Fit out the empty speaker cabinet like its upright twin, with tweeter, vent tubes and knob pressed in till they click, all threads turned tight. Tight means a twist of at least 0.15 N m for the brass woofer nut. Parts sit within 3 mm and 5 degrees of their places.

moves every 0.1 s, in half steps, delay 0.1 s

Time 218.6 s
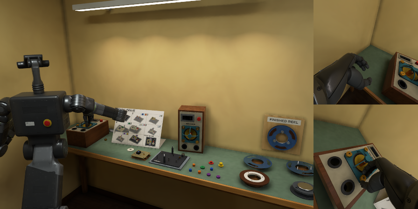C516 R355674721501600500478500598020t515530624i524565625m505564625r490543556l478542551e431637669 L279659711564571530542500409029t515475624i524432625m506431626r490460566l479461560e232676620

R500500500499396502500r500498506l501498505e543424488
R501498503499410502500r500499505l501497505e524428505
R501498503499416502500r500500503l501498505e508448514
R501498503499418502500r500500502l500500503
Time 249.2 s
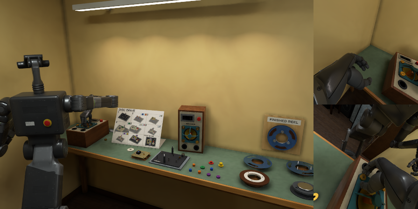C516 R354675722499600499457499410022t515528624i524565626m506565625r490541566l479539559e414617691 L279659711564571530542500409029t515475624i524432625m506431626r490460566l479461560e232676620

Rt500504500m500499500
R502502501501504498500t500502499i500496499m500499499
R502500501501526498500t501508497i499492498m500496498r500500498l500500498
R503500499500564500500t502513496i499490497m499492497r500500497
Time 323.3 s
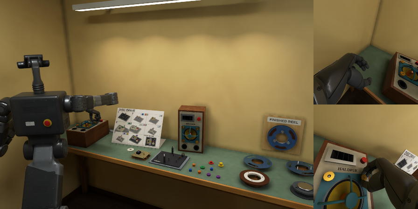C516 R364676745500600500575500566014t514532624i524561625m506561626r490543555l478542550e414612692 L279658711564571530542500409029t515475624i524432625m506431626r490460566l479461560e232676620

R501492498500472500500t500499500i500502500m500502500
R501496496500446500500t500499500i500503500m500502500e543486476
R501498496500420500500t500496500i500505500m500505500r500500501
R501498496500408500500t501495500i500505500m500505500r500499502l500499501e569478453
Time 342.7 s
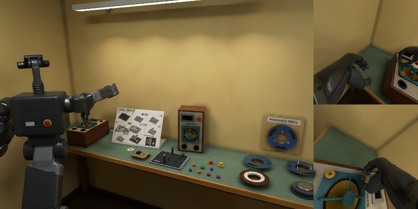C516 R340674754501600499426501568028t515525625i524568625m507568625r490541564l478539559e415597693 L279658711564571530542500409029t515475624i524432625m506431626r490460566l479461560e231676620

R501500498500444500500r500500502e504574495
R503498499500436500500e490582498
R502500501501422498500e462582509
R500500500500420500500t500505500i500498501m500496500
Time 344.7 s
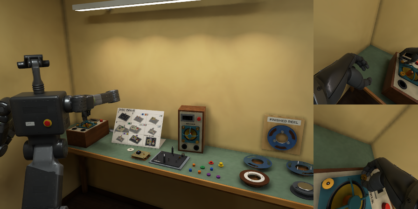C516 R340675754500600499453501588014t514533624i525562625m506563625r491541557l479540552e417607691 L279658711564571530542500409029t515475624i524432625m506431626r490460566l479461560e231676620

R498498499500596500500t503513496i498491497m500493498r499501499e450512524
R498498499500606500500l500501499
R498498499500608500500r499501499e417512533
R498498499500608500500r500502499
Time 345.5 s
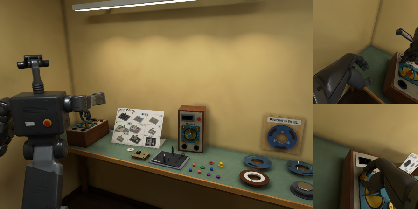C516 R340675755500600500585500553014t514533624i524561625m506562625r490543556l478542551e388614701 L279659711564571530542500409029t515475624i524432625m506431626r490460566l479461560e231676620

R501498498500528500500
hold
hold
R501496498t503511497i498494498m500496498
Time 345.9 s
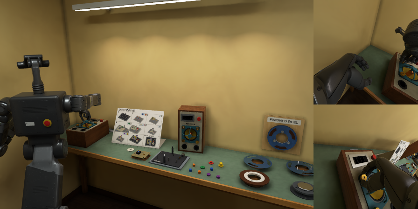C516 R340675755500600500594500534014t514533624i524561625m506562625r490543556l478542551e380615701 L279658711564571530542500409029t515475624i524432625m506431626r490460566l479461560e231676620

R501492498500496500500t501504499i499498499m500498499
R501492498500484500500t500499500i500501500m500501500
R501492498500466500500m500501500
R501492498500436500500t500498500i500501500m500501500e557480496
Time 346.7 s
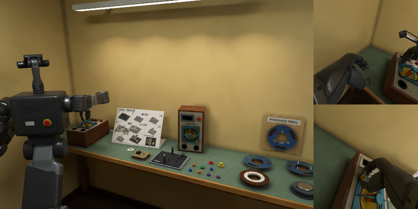C516 R340674754500600500548500588023t514528624i524566625m506567625r490543556l478542551e396611699 L279658711564571530542500409029t515475624i524432625m506431626r490460566l479461560e231676620

R503498497500396500500r500498506l501498505
R503498499500398500500r500499504l500500503e566486471
R503498499500402500500r500500504l500500503
R503498499499412502500r500500503l500500502e537476482
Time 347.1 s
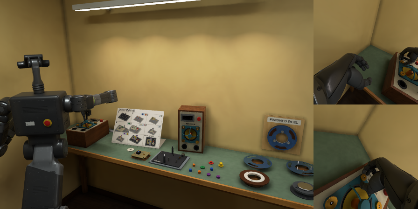C516 R340674754501600499476501597027t514526624i524568625m506568625r490541562l478540556e412608694 L279658711564571530542500409029t515475624i524432625m506431626r490460566l479461560e231676620

R502496501501428503500
R503496503501436503500r500500502
R503498503500438500500r500500502l500500501
R501498503500436500500
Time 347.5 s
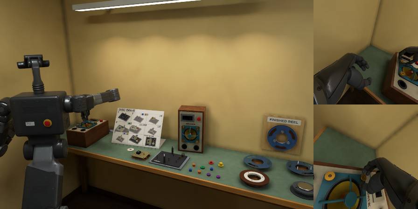C516 R341674754500600500430500571027t514526624i524568625m506568625r490541565l478540558e417605691 L279658711564571530542500409029t515475624i524432625m506431626r490460566l479461560e231676620

R500498500500434500500r500499501
R500498500500428500500l501499501e474554507
R498498499503418499500e455568513
R499502497502422501500t501503500i499496500m500496500
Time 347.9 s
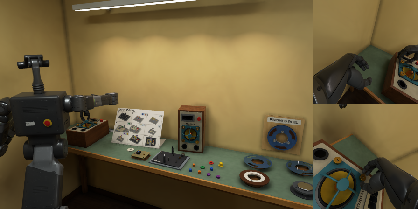C516 R341674755500600499404500528027t514526624i524568625m506568625r490540566l479539559e414612692 L279658711564571530542500409029t515475624i524432625m506431626r490460566l479461560e231676620

R501504498500454500500t501505500i499495500m500495500
R501502498500484500500i500495500m500495500
R501502496t500504500i500495500m500495500
R501502498t500503500i501500500m500496500
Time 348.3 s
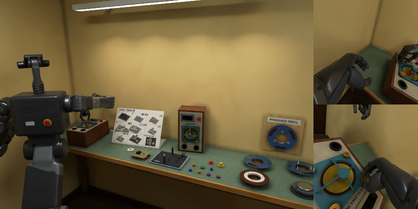C516 R340675755499600500400499499018t515530624i524563626m506563626r490540566l479539560e407619694 L279658711564571530542500409029t515475624i524432625m506431626r490460566l479461560e231676620

R501502498501504498500i499498499m500498499r500500499
R501500498501514498500t501508497i499495498m500496497r500500497l500500498
R503500499500544500500t502513496i498493498m500494497
R503498499500572500500t501510497i499495499m500495498r500500497l501500497
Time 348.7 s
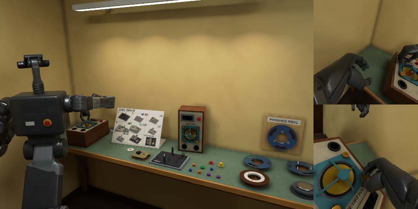C516 R340675755500600500400500507016t515531624i524562625m506562625r490540565l479539559e408619694 L279659711564571530542500409029t515475624i524432625m506431626r490460566l479461560e231676620

R501498496502582501500t501511497i499494498r500500497l501501497
R501498496502576501500t501512497i499493498m499494498r500500497
R500498496499574502500t502513496i499492498m499493498r500500497l500500498
R499498497499574502500m500492497r500500497l500500498
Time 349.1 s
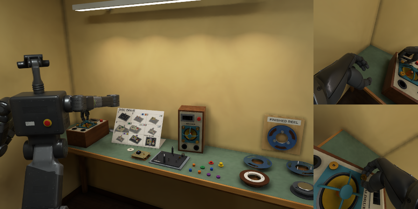C516 R340675754500600500424500565015t515532624i524562625m506562625r490540561l479540555e418614690 L279658711564571530542500409029t515475624i524432625m506431626r490460566l479461560e231676620

R499498497500576500500l500500498
R499498497500576500500r500501497l500501498
R499498497500586500500
R499498497500600500500
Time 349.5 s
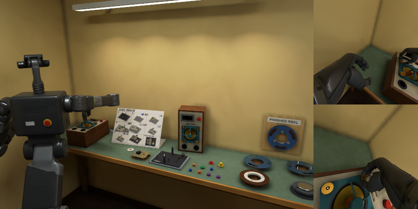C516 R340675754500600500463500593015t515532624i524562625m507562625r491540558l479540553e417614690 L279658711564571530542500409029t515475624i524432625m506431626r490460566l479461560e231676620

R497498497500608500500r499501499l500501499
R496498499500612500500e417516533
R498498499500612500500
R498498499500610500500m499493497r500501499l500501499
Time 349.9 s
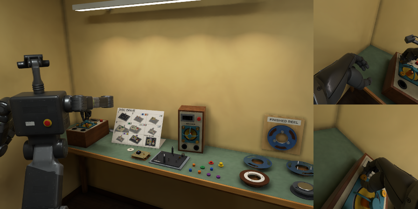C516 R340675755499600500538500592015t515532624i524561625m507562625r490541557l478541552e405618695 L279659711564571530542500409029t515475624i524432625m506431626r490460566l479461560e231676620

R498498499498610499500e394516520
R499498497498608499500e394506516
R499498497498574499500t503514496r500501499
R499498497498534499500
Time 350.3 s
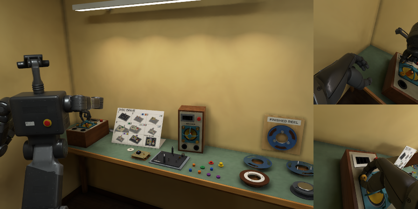C516 R340675755500600501591500540015t514531624i524561625m506562625r490542556l478542551e384621700 L279658711564571530542500409029t515475624i524432625m506431626r490460566l479461560e231676620

hold
hold
R499494497t503512497i499494498m500494498e501488503
R499492497499498502500t501505499i500498499m500498499e505480504
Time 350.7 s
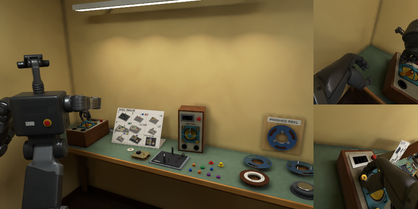C516 R340675755500600500594500534015t515531624i524561625m506562625r490543556l478542551e379622700 L279658711564571530542500409029t515475624i524432625m506431626r490460566l479461560e231676620

R501492498500484500500t500499500i499500500m500501500e516480504
R501490498500466500500i500501500e534482500
R501494496500438500500t500498500i500501500m500501500e559482496
R501496496500412500500t500497500i500502500m500502500
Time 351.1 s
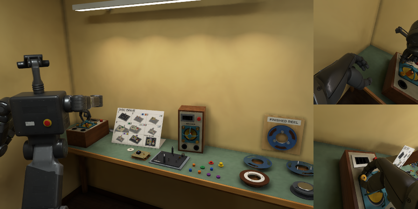C516 R340674755500600500582500557018t515530624i524563626m506564625r490543556l478542551e387617700 L279658711564571530542500409029t515475624i524432625m506431626r490460566l479461560e231676620

R503498497500398500500t500496500i500503500m500504500
R503500497500394500500
R503498497500396500500i500503500m500503500r500499502l500499501
R503498497500396500500t500499500r500497503l500500503
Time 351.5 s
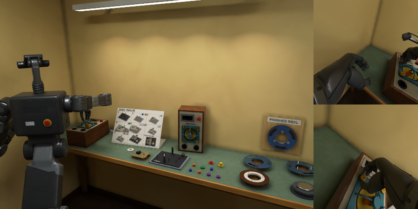C516 R340674754500600500530500595025t515527624i524566626m506567625r490543556l478542551e401615697 L279658711564571530542500409029t515475624i524432625m506431626r490460566l479461560e231676620

R503498499500400500500i500502500r500498506l500499504
R503498499499402502500r500499504l501498506e555484473
R502496501499412502500r500500503
R504496501499422502500r500501504l500499502
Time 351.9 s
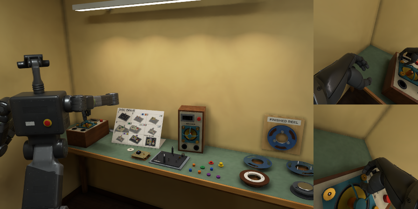C516 R340674754501600499453501588027t515526624i524568626m506568625r490540561l479540557e417612691 L279658711564571530542500409029t515475624i524432625m506431626r490460566l479461560e231676620

R503498503502428501500r500500504l500500502
R503496503502430501500
R500498500500432500500r500500502
R500500500500430500500l501499501
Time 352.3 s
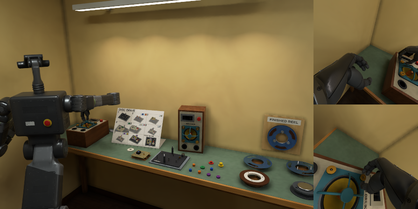C516 R341674755500600500416500554027t515526624i524568626m506568625r490540565l478540559e417613690 L279658711564571530542500409029t515475624i524432625m506431626r490460566l479461560e231676620

R500498500500422500500e461546513
R498498499500414500500i500498500m500499500
R499502497500436500500t500504501i500494500m500495500
R499502497502470501500
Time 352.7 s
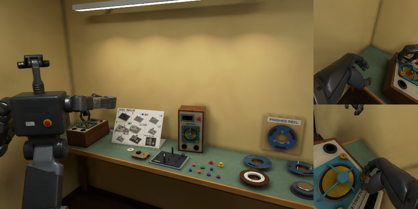C516 R340674755499600499400500503025t515527624i524566626m506567625r490540566l479539560e407620694 L279658711564571530542500409029t515475624i524432625m506431626r490460566l479461560e231676620

R501504496t500504500i500494500m500495500
R501502496t500506500i500495500m500495500
R503500499t501504499i499498499m500499499
R503500499501504498500t501509497i499496498m500496498r500500498l500501498
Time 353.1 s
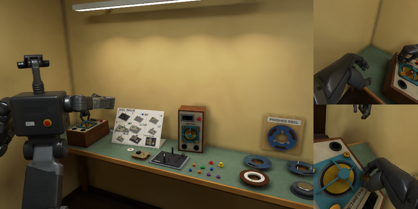C516 R340675755499600500400499500017t515531625i524562626m506563626r490540566l479539560e407620694 L279658711564571530542500409029t515475624i524432625m506431626r490460566l479461560e231676620

R503500499501528498500t502514495i498493497m500494497r500500497l500500497
R501500498500560500500t501511497i499493498m500494498l501500497
R501498498499580502500t501509497i499494498m500496498r500500497l501500497
R501498498501580503500t501509497m500495498r500500497
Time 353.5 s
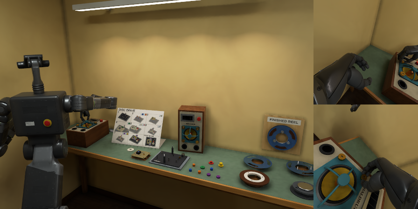C516 R340675755500600500404501528014t515533624i524562625m506562625r490540563l479539557e412620692 L279658711564571530542500409029t515475624i524432625m506431626r490460566l479461560e231676620

R501498498502574501500t501511497i498493498l500500498
R499498497500574500500t502513496m499494497r500500497l500500498
R499498497497576501500l500500498
R499498497499578502500i499492497r500501497l500501498
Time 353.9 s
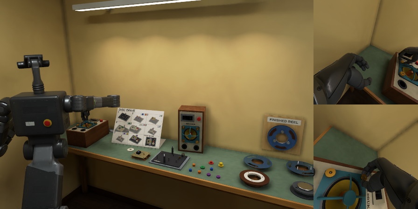C516 R340676754500600500433500574014t514533624i524562625m506562625r491540560l479539554e418616689 L279658711564571530542500409029t515475624i524432625m506431626r490460566l479461560e231676620

R499498497500584500500t502510497i499493498m500495498l500501498
R499498497500596500500t502511496i499492497m500494498
R498498499500606500500t502512496r499501498l500501499
R498498499500610500500l500501499
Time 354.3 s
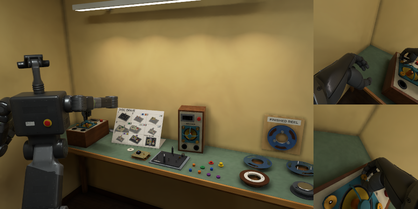C516 R340676754500600500491500600014t515533623i524562625m506562624r491541557l479540552e414618691 L279658711564571530542500409029t515475624i524432625m506431626r490460566l479461560e231676620

R498498499500612500500r499501499e409516532
R500496500500612500500
R500496500500610500500
R501498498498608499500e395506518
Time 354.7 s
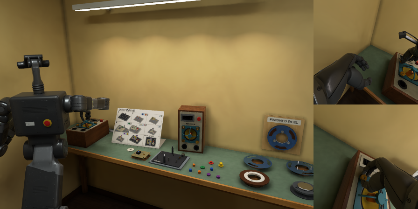C516 R340675755499600500566500575014t514533624i524561625m505562624r490542556l478541551e396623697 L279658711564571530542500409029t515475624i524432625m506431626r490460566l479461560e231676620

R499498497498588499500e413488515
R499496497499546497500t502508498i499495499m501497499r500501499
R501496496500514500500
hold
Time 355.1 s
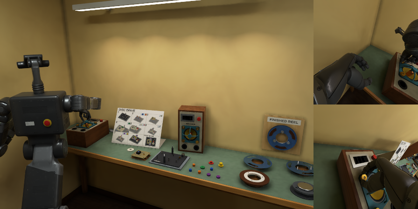C516 R340675755501600500594500534014t514533624i524562625m506562625r490542556l478541551e380622700 L279659711564571530542500409029t515475624i524432625m506431626r490460566l479461560e231676620

R501498496500500500500r500501500
hold
hold
R501494498t501505499i499497499m500498499
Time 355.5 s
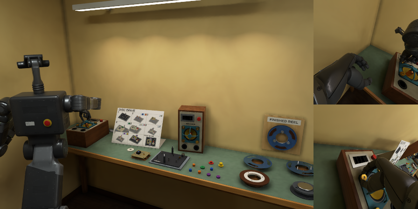C516 R340675755500600500594500534015t515533624i525562625m507563625r490543556l478541551e379622700 L279658711564571530542500409029t515475624i524432625m506431626r490460566l479461560e231676620

R501492498500498500500t500501500i500499500m500499500e506484502
R501492498500484500500t500499500i500501500m500501500e518476504
R501492498500466500500t500498500i500501500m500501500e533478502
R501494498499436502500t500497500i500502500m500502500e559486496
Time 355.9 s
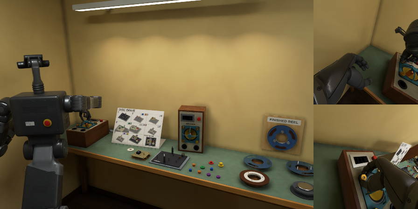C516 R340675754501600500591499541017t515531624i525563626m507564625r490543556l478541551e381620700 L279659711564571530542500409029t515475624i524432625m506431626r490460566l479461560e231676620

R501496498499412502500t500497500i500503500m500503500
R503500497500400500500t500497500i500504500m500504500
R505498498500396500500m500502500r500499500
R503496497500396500500t500498500i499502500r500499502l501498503
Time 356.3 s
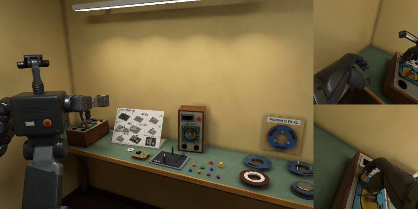C516 R340675754500600500548500587024t514528624i525566626m507568625r490543556l478541551e396617698 L279658711564571530542500409029t515475624i524432625m506431626r490460566l479461560e231676620

R503496497502396501500t500498500r500498506l500498505
R503498497502396501500i499501500r500498506l500499504e574482468
R503498499499400502500r500499502l500500502
R502496501499410502500m500501500r500498503l501500502
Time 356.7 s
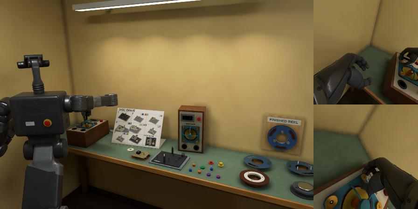C516 R340674754501600500475500597027t514526624i524568626m507568625r490541562l478540555e413615692 L279658711564571530542500409029t515475624i524432625m506431626r490460566l479461560e231676620

R503498503499418502500r500499503
R503498503502426501500r500499503
R501496503502430501500r500500502l500500502
R500498500500428500500
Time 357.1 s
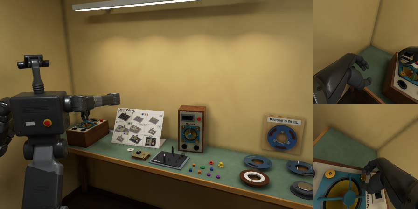C516 R340674754500600500425500566028t514526624i524568626m507569625r490539564l479539557e418612690 L279658711564571530542500409029t515475624i524432625m506431626r490460566l479461560e231676620

R500498500500426500500r500501501l500500502
R500498500500418500500r500501501e454546515
R498498499500418500500t501501501i500496500m500497500
R499504497500446500500t501504501i500494500m500495500
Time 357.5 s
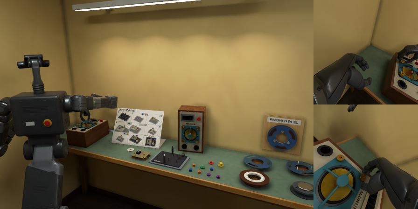C516 R340674755500600500401500516028t514526624i524568626m507569625r490540566l479539559e412618692 L279658711564571530542500409029t515475624i524432625m506431626r490460566l479461560e231676620

R501502498502478501500i500494500
R501504496t500506500i500494500m500495500
R501502496t500506500m500495500
R501502498501502498500t500505498i500497499m500498499
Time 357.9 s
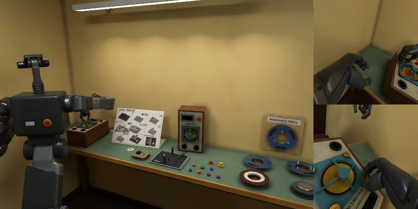C516 R340675755499600500400499500017t515530625i524562626m507563626r490540566l479539559e407621694 L279658711564571530542500409029t515475624i524432625m506431626r490460566l479461560e231676620

R501500498501510498500t501510497i499495498m499497498r500500497l500500498
R501500498500538500500t502514495i499493497m499495497l501500497
R503500499500568500500t502515495i498493497m499494497r500500497
R501498498500580500500t502516495i498492498m500493498r500500497l501501498
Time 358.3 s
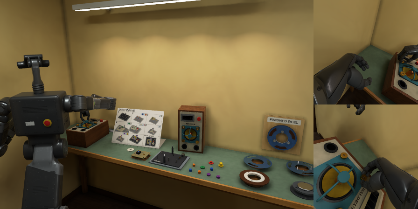C516 R340676755500600500402500519015t515532624i524561625m506562625r490540563l479539557e410621693 L279659711564571530542500409029t515475624i524432625m506431626r490460566l479461560e231676620

R501498498501578503500r500500497l501500498
R499498497501578503500t502514496l500500498
R499498497499578502500i499491497r500500497l500500498
R499500497498576499500
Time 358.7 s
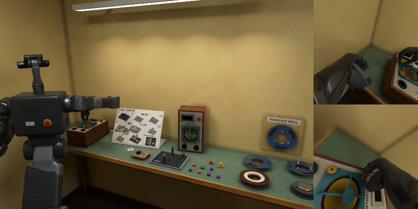C516 R340675754500600500428500569015t515533624i524561626m506563625r490540561l479540555e418618689 L279658711564571530542500409029t515475624i524432625m506431626r490460566l479461560e231676620

R499498497500578500500m500492497r500501497l500501498
R499498497500588500500
R499498497499602502500
R499498497500608500500r499501499l500501498e431518530
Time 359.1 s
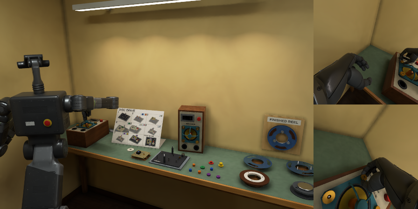C516 R340675754500600500480500598014t514532624i524561625m507563625r490541558l479541552e415619690 L279658711564571530542500409029t515475624i524432625m506431626r490460566l479461560e231676620

R498498499500610500500
R498498499500610500500
R501498498498610499500r500501499e398516526
R501498498498610499500
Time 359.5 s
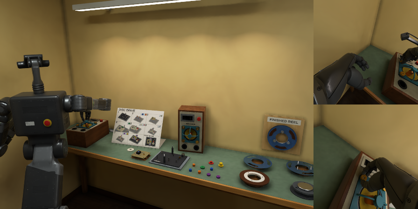C516 R340675755499600501556500583015t514532624i524560625m507563625r490542557l478542551e399624696 L279658711564571530542500409029t515475624i524432625m506431626r490460566l479461560e231676620

R499498497498608499500e395496518
R499498497498574499500
R500498496e467488507
R500498496500506500500
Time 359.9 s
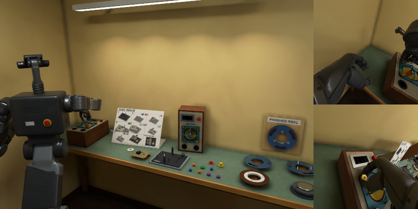C516 R340675755500600500594500534015t515532624i524561625m507563625r490542556l478542551e379624700 L279659711564571530542500409029t515475624i524432625m506431626r490460566l479461560e231676620

hold
Rt504515495r500501500
Rt503513496i498493498m499493497
R501496498t501505499i499497499m500497499
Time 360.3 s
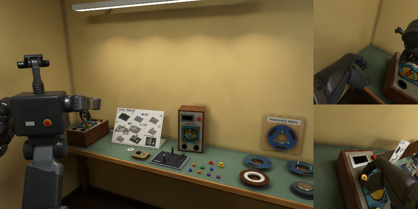C516 R340675755500600500594500533014t515532624i524561625m507563625r490543556l478542551e379623700 L279658711564571530542500409029t515475624i524432625m506431626r490460566l479461560e231676620

R501494498499498502500t499499500i500500499m500501500r500499500e506488502
R501492498500486500500t499499500i500501500e516480504
R501492496500470500500t499498500i500501500m500502500e531480503
R501494496500442500500t500498500i500502500m500502500e556484498
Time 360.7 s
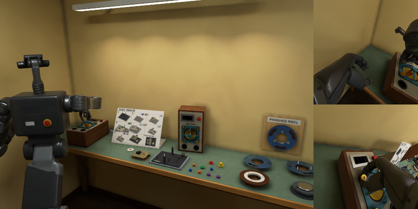C516 R340675755500600500590500543019t515531624i524563626m507565626r490542556l478542551e382620700 L279659711564571530542500409029t515475624i524432625m506431626r490460566l479461560e231676620

R503496499500414500500t500495500i500504500m500504500
R503498497500400500500i500505500m500504500r500498503l500499501
R503498497500396500500i499504500m500502500r500499506l500498505
R503498497500396500500r500499505l500499504
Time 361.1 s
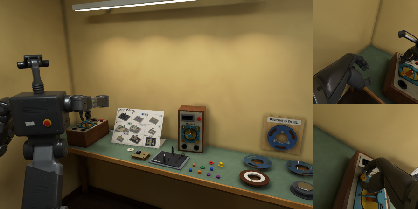C516 R340675754501600500552500586027t515526624i524568626m507568626r490541558l478541551e395618699 L279658711564571530542500409029t515475624i524432625m506431626r490460566l479461560e231676620

R503498499499396502500r500500503l501499506
R503498499499396502500r500500502
R503498499502396501500r500500502l501499504e562484470
R503496499502406501500i500499500r500500502l500500502
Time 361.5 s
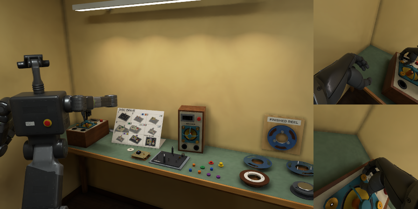C516 R340675754501600499478501598028t515526624i523569626m507568625r490540563l479539558e413616692 L279658711564571530542500409029t515475624i524432625m506431626r490460566l479461560e231676620

R504496501499418502500r500500502
R501496503499426502500r500500502l500500501
R501498503502428501500r500500502
R501498503502428501500
